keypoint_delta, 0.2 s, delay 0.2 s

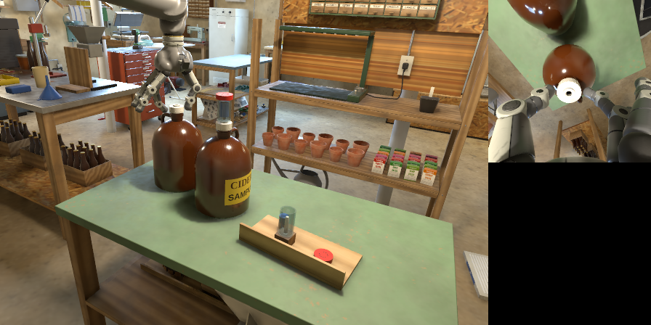R -202 267 1016, 0 100 0, -88 0 -47, 52, tips 0 -39 176, 30 117 163, 0 36 178, -30 117 163. Base. Camera 538, 2 41 91, 100 -4 0

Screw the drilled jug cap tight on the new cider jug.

R501501499468499536533499464t500499500i500507494m500500500r500507494 B500500500
